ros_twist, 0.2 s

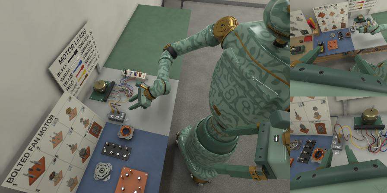R 557 -184 126, 74 -18 -65, -24 -97 1, 40. L 392 245 480, 55 -40 -73, -75 -62 -22, 110. Base. Camera 614 317 883, -15 -57 -81, -96 29 -2

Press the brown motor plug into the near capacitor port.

right_twist: {linear: {x: -0.079, y: 0.019, z: 0.114}, angular: {x: 0.00, y: 0.00, z: 0.00}}
right_gripper: {position: 0.040}
left_twist: {linear: {x: 0.000, y: 0.000, z: 0.000}, angular: {x: 0.00, y: 0.00, z: 0.00}}
left_gripper: {position: 0.110}
cmd_vel: {linear: {x: 0.000, y: 0.000}, angular: {z: 0.00}}
